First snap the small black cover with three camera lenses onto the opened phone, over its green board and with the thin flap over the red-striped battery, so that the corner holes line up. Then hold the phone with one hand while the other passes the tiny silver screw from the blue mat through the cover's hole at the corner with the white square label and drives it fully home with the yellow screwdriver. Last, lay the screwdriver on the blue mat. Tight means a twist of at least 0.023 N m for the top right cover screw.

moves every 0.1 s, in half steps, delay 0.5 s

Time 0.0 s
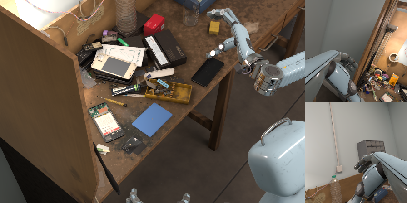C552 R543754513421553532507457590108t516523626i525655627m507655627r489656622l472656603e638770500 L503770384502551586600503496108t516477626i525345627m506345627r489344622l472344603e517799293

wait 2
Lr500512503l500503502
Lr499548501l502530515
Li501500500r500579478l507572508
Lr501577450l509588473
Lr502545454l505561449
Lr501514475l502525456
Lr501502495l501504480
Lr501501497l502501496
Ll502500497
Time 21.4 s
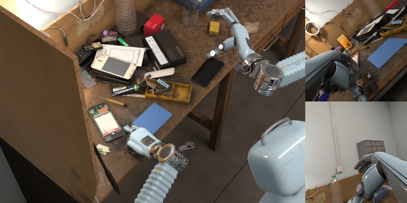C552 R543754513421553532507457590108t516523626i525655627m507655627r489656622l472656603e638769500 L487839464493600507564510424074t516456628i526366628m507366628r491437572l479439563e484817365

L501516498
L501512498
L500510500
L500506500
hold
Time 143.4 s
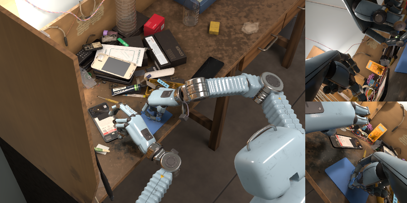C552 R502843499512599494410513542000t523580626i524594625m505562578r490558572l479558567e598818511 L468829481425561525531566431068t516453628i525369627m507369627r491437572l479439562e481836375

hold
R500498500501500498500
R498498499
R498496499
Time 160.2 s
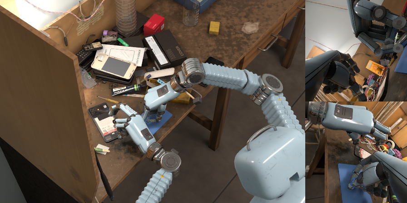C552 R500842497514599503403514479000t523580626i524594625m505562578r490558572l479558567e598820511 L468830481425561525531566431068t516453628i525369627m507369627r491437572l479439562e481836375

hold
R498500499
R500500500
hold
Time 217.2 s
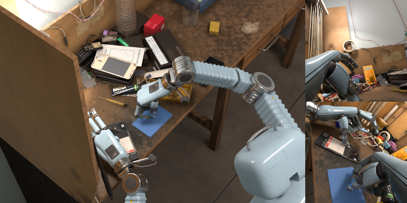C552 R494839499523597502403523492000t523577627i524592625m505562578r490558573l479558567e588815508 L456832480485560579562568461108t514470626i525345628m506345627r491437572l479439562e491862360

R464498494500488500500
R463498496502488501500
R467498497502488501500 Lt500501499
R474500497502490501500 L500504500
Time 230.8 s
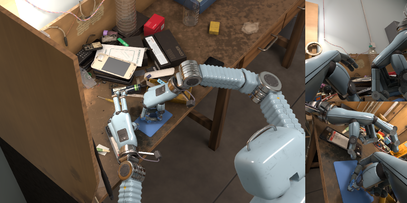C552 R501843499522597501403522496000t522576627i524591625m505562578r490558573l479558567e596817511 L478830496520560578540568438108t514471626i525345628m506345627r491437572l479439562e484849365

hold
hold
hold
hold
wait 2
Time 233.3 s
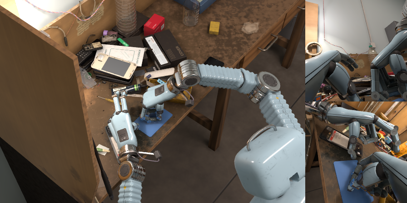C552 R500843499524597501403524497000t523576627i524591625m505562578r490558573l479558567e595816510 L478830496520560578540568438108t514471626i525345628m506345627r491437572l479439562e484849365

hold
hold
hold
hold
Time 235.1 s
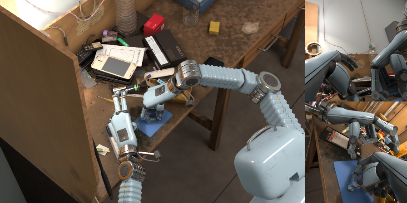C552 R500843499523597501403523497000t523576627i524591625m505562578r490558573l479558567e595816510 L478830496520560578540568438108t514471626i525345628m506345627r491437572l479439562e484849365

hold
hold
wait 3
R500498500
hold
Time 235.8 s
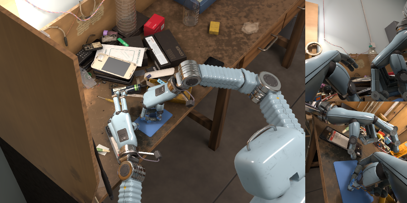C552 R500843499523597501403523497000t523577627i524592625m505562578r490558573l479558567e595816510 L478830496520560578540568438108t514471626i525345628m506345627r491437572l479439562e484849365

R501496498
R501494498
hold
hold
hold
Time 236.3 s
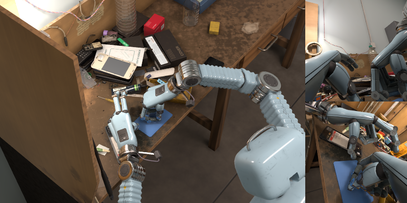C552 R500843499523597501403523497000t523578627i524592625m505562578r490558573l479558567e595816510 L478830496520560578540568438108t514471626i525345628m506345627r491437572l479439562e484849365

R500498500499498502500t500505499
R500496500499496504500
R502498501499494504500
R501498498t501504499
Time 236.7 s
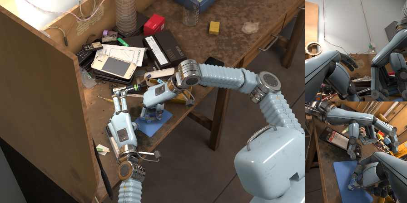C552 R500842499523597501403523497000t523578627i524592625m505562578r490558573l479558567e595816510 L478830496520560578540568438108t514471626i525345628m506345627r491437572l479439562e484849365

R501498498500498503500
hold
Rt500504499
hold
Rt499494502
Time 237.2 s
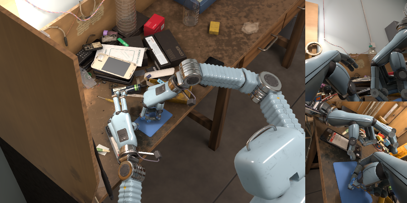C552 R500842499521598501402521494000t523580626i524593625m505562578r490558573l479558567e596817511 L478830496520560578540568438108t514471626i525345628m506345627r491437572l479439562e484849365

hold
hold
Rt500494501
Rt500494501
hold
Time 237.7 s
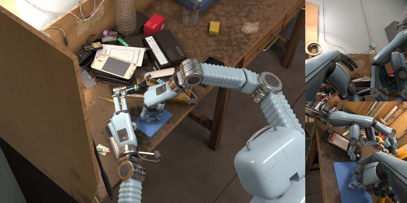C552 R500842499520598501402520493000t523581626i524593625m505562578r490558573l479558567e597817511 L478830496520560578540568438108t514471626i525345628m506345627r491437572l479439562e484849365

Rt499497501
Rt499497501
Rt499496501
Rt499494501
Rt500496500
Rt500498500
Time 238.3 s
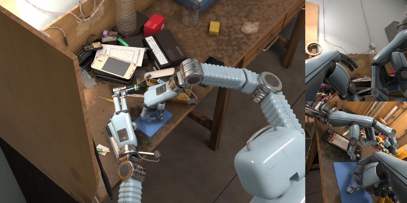C552 R500842499520598501402520493000t523570629i524591625m505562578r490558573l479558567e597817511 L478830496520560578540568438108t514471626i525345628m506345627r491437572l479439562e484849365

Rt500501500
Rt500506499
Rt500505499
Rt500501500
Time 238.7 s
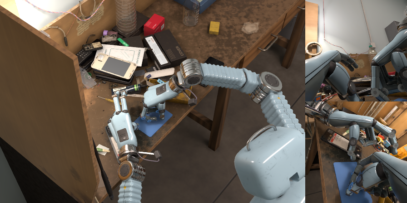C552 R500842499520598501402520493000t522565630i524591625m505562578r490558573l479558567e597817511 L478830496520560578540568438108t514471626i525345628m506345627r491437572l479439562e484849365

Rt500501499
Rt500501499
Rt500500499
Rt501505499
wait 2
Rt500502499
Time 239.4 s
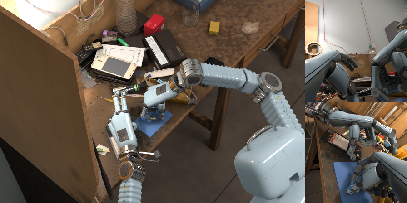C552 R500842499520598501402520493000t522568629i524591625m505562578r490558573l479558567e597817511 L478830496520560578540568438108t514471626i525345628m506345627r491437572l479439562e484849365

hold
hold
Rt500499500
hold
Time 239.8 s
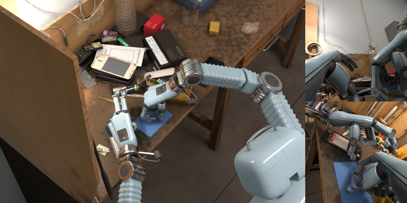C552 R500842499520598501402520493000t523573628i524591625m505562578r490558573l479558567e597817511 L478830496520560578540568438108t514471626i525345628m506345627r491437572l479439562e484849365

Rt499500500
Rt500501500
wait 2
Rt499502500
hold
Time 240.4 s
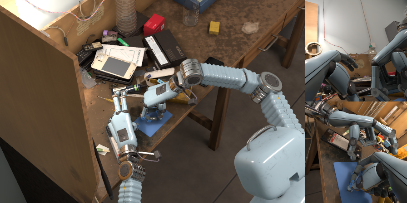C552 R500842499520598501402520493000t523575627i524591625m505562578r490558573l479558567e597817511 L478830496520560578540568438108t514471626i525345628m506345627r491437572l479439562e484849365

hold
Rt500502500
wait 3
Rt500502500
hold
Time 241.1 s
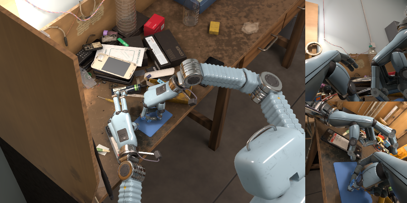C552 R500842499520598501402520493000t522576627i524591625m505562578r490558573l479558567e597817511 L478830496520560578540568438108t514471626i525345628m506345627r491437572l479439562e484849365

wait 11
R500500500
hold
R500502500
hold
hold
R501500498
hold
R500500500
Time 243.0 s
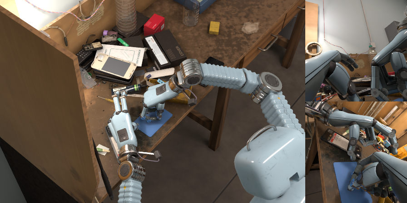C552 R500842499520598501402520493000t523577627i524592625m505562578r490558573l479558567e597817511 L478830496520560578540568438108t514471626i525345628m506345627r491437572l479439562e484849365

R500500500
hold
R501500498
hold
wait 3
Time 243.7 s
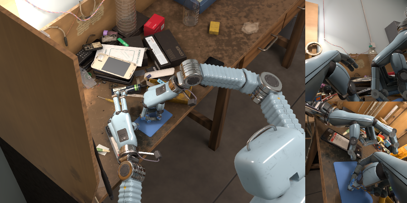C552 R500843499520598501402520493000t523577627i524592625m505562578r490558573l479558567e597817511 L478830496520560578540568438108t514471626i525345628m506345627r491437572l479439562e484849365

hold
hold
hold
hold
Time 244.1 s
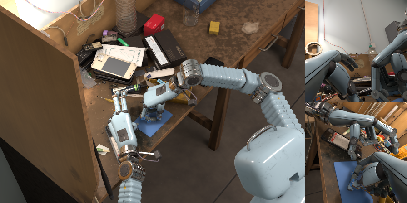C552 R500843499520598501402520493000t523577627i524592625m505562578r490558573l479558567e597817511 L478830496520560578540568438108t514471626i525345628m506345627r491437572l479439562e484849365

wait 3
R500500500
hold
hold
R501502498
hold
hold
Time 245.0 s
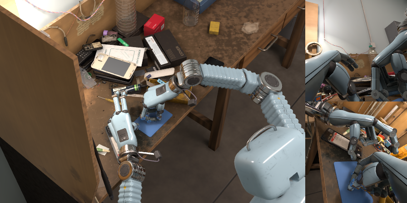C552 R500843499520598501402520493000t523577627i524592625m505562578r490558573l479558567e597817511 L478830496520560578540568438108t514471626i525345628m506345627r491437572l479439562e484849365

hold
Rt500502500
hold
R500500500
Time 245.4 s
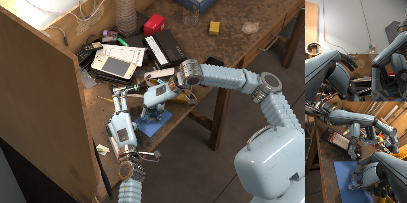C552 R500843499520598501402520493000t523577627i524592625m505562578r490558573l479558567e597818511 L478830496520560578540568438108t514471626i525345628m506345627r491437572l479439562e484849365

R500498500
hold
R500496500
hold
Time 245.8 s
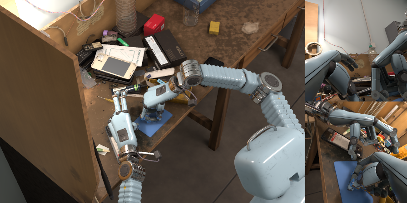C552 R500843499520598501402520493000t523577627i524592625m505562578r490558573l479558567e597818511 L478830496520560578540568438108t514471626i525345628m506345627r491437572l479439562e484849365

R501496498
R501496498
hold
hold
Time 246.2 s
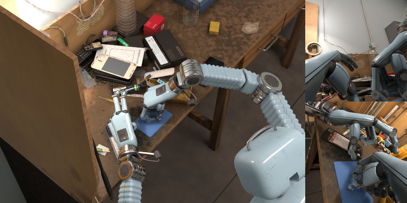C552 R500843499520598501402520493000t523578627i524592625m505562578r490558573l479558567e597818511 L478830496520560578540568438108t514471626i525345628m506345627r491437572l479439562e484849365

R500498500
hold
hold
R501500498
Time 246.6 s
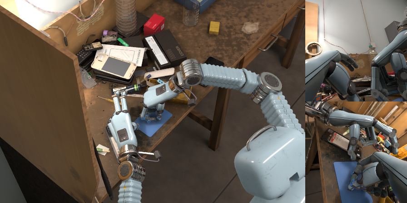C552 R500842499520598501402520493000t523578627i524592625m505562578r490558573l479558567e597817511 L478830496520560578540568438108t514471626i525345628m506345627r491437572l479439562e484849365

R501502498
hold
R500502500
R500502500
hold
R501502498
hold
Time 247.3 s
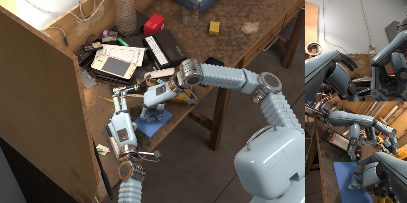C552 R500842499520598501402520493000t523578627i524592625m505562578r490558573l479558567e597817511 L478830496520560578540568438108t514471626i525345628m506345627r491437572l479439562e484849365

hold
hold
hold
hold
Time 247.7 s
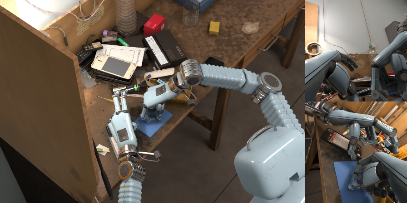C552 R500843499520598501402520493000t523578627i524592625m505562578r490558573l479558567e597818511 L478830496520560578540568438108t514471626i525345628m506345627r491437572l479439562e484849365

hold
hold
R503498500
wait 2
R500500500
hold
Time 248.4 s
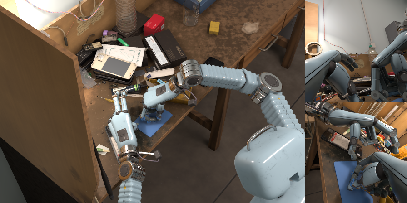C552 R500843499520598501402520493000t523578627i524592625m505562578r490558573l479558567e597818511 L478830496520560578540568438108t514471626i525345628m506345627r491437572l479439562e484849365

hold
hold
hold
hold
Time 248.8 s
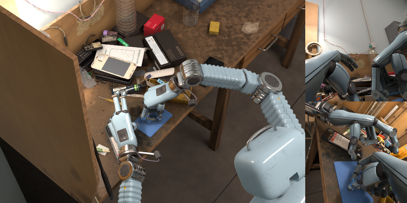C552 R500843499520598501402520493000t523578627i524592625m505562578r490558573l479558567e597818511 L478830496520560578540568438108t514471626i525345628m506345627r491437572l479439562e484849365

hold
hold
R501498498
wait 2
R500498500
hold
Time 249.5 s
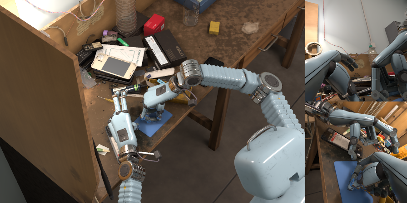C552 R500843499520598501402520493000t523578627i524592625m505562578r490558573l479558567e597818511 L478830496520560578540568438108t514471626i525345628m506345627r491437572l479439562e484849365

hold
hold
hold
hold
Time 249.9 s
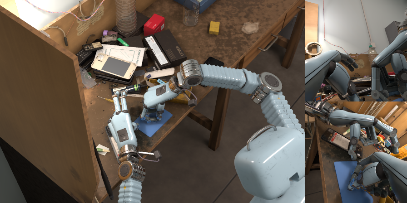C552 R500843499520598501402520493000t523578627i524592625m505562578r490558573l479558567e597818511 L478830496520560578540568438108t514471626i525345628m506345627r491437572l479439562e484849365

hold
hold
hold
hold
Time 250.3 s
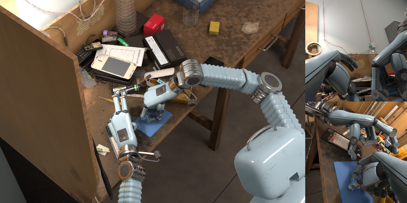C552 R500843499520598501402520493000t523578627i524592625m505562578r490558573l479558567e597818511 L478830496520560578540568438108t514471626i525345628m506345627r491437572l479439562e484849365

hold
hold
hold
hold
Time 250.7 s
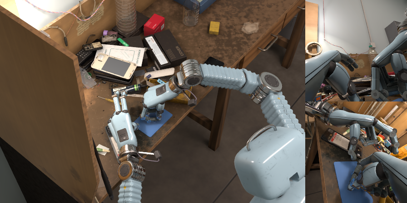C552 R500843499520598501402520493000t523578627i524592625m505562578r490558573l479558567e597818511 L478830496520560578540568438108t514471626i525345628m506345627r491437572l479439562e484849365

hold
hold
R500500500
R500502500
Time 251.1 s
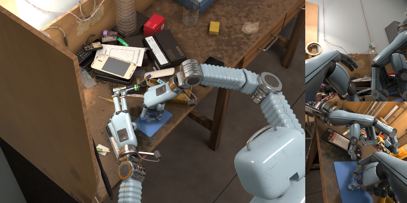C552 R500843499520598501402520493000t523578627i524592625m505562578r490558573l479558567e597818511 L478830496520560578540568438108t514471626i525345628m506345627r491437572l479439562e484849365

hold
hold
R503500500
hold
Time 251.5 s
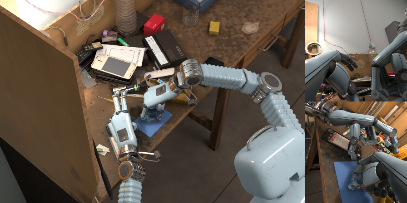C552 R500843499520598501402520493000t523578627i524592625m505562578r490558573l479558567e597818511 L478830496520560578540568438108t514471626i525345628m506345627r491437572l479439562e484849365

R503500500
R503500500
R504498501
hold
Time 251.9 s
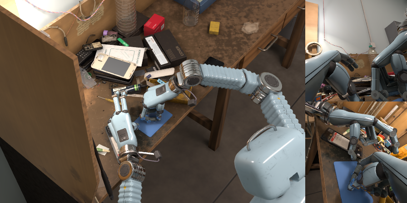C552 R500843499520598501402520493000t523578627i524592625m505562578r490558573l479558567e597818511 L478830496520560578540568438108t514471626i525345628m506345627r491437572l479439562e484849365

R503498500
R503498500
R503498500
R503496500
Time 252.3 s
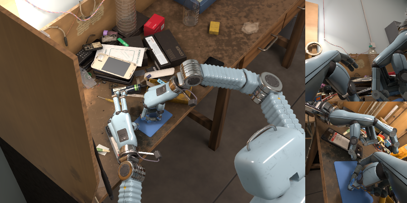C552 R501843499520598501402520493000t523578627i524592625m505562578r490558573l479558567e597818511 L478830496520560578540568438108t514471626i525345628m506345627r491437572l479439562e484849365

R503496500
hold
hold
R500498500
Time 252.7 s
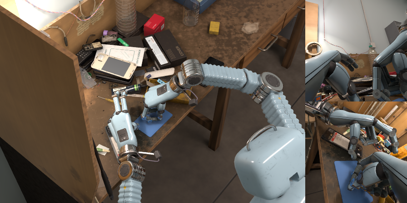C552 R501843499520598501402520493000t523578627i524592625m505562578r490558573l479558567e598818511 L478830496520560578540568438108t514471626i525345628m506345627r491437572l479439562e484849365

R498498499
R497498497
hold
R497500500
R497500500
hold
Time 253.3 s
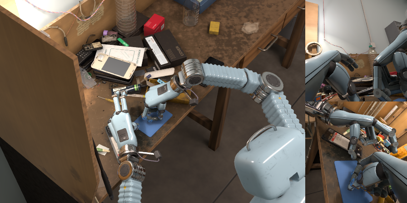C552 R501842499520598501402520493000t523578627i524592625m505562578r490558573l479558567e598817511 L478830496520560578540568438108t514471626i525345628m506345627r491437572l479439562e484849365

hold
R500498497
R501500496
hold
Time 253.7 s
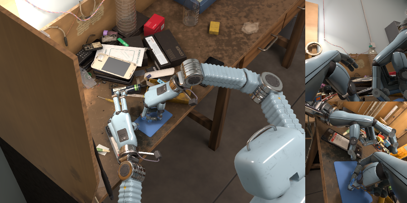C552 R501842499520598501402520493000t523578627i524592625m505562578r490558573l479558567e597817511 L478830496520560578540568438108t514471626i525345628m506345627r491437572l479439562e484849365

R501500498
hold
hold
hold
R500500497
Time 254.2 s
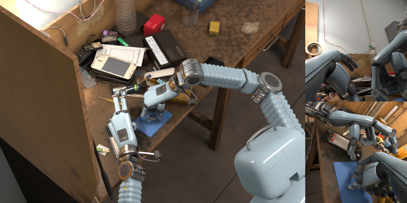C552 R500842499520598501402520493000t523578627i524592625m505562578r490558573l479558567e597817511 L478830496520560578540568438108t514471626i525345628m506345627r491437572l479439562e484849365

hold
hold
R500500500
R500502500
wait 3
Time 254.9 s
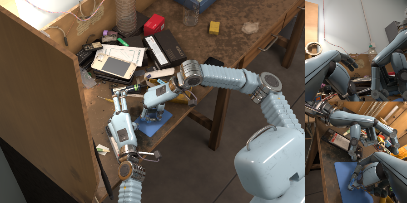C552 R500843498520598501402520493000t523578627i524592625m505562578r490558573l479558567e597818511 L478830496520560578540568438108t514471626i525345628m506345627r491437572l479439562e484849365

hold
R503500500
hold
hold
hold
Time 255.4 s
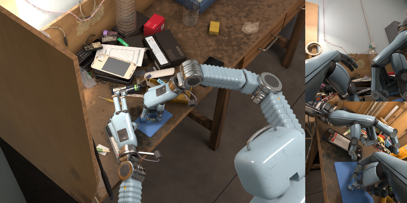C552 R500843499520598501402520493000t523578627i524592625m505562578r490558573l479558567e597818511 L478830496520560578540568438108t514471626i525345628m506345627r491437572l479439562e484849365

hold
hold
R503498500
hold
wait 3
